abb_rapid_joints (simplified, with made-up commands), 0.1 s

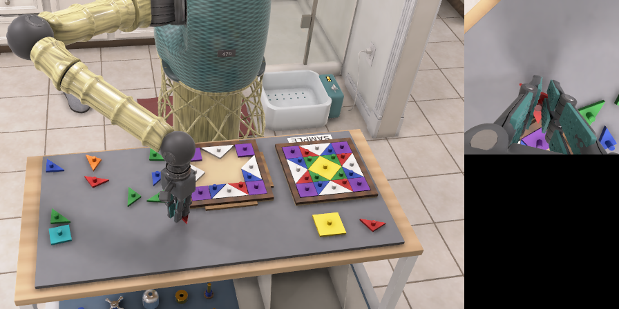R joints 112 45 59 104 102 71 -75, 748 -224 913, 0 0 -100, -79 -62 -1, 12. Torso joints 614. Base. Camera 1800 -342 2124, -71 17 -68, 18 98 6
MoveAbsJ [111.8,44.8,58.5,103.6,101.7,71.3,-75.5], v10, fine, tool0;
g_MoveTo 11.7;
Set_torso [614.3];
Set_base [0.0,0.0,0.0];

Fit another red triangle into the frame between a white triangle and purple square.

MoveAbsJ [112.9,44.1,59.5,108.2,101.6,72.1,-65.4], v300, fine, tool0;
g_MoveTo 0.0;
Set_base [0.2,0.0,0.0];
